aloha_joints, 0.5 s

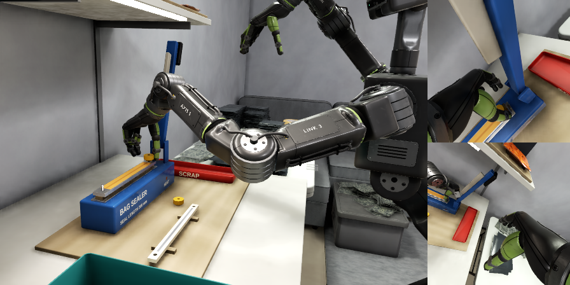R joints 138 4 -84 80 -82 99 -103, 420 71 409, 0 0 -100, 100 0 0, 96, tips 15 -12 123, 21 106 124, 4 106 125, -13 107 122, -28 104 102. L joints 66 44 -40 77 53 -79 14, 645 342 113, 0 0 -100, -100 5 0, 57, tips 16 -2 125, 24 -75 126, 6 -74 125, -10 -41 66, -21 -39 59. Torso joints 323. Base. Camera 40 1050 385, 46 -85 -25, -87 -48 4
[1.143, 0.770, -0.693, 1.343, 0.932, -1.379, 0.251, 0.60, 0.016, -0.002, 0.125, 0.024, -0.075, 0.126, 0.006, -0.074, 0.125, -0.010, -0.041, 0.066, -0.021, -0.039, 0.059, 2.406, 0.074, -1.458, 1.397, -1.425, 1.722, -1.797, 1.00, 0.015, -0.012, 0.123, 0.021, 0.106, 0.124, 0.004, 0.106, 0.125, -0.013, 0.107, 0.122, -0.028, 0.104, 0.102, 0.323, 0.000, 0.000, 0.000]

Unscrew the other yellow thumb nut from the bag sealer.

[1.109, 0.833, -0.655, 1.357, 0.968, -1.360, 0.204, 0.27, 0.015, -0.035, 0.121, 0.024, -0.075, 0.126, 0.006, -0.074, 0.125, -0.010, -0.041, 0.066, -0.021, -0.039, 0.059, 2.405, 0.067, -1.459, 1.389, -1.427, 1.722, -1.800, 1.00, 0.015, -0.012, 0.123, 0.021, 0.106, 0.124, 0.004, 0.106, 0.125, -0.013, 0.107, 0.122, -0.028, 0.104, 0.102, 0.323, 0.000, 0.000, -0.001]
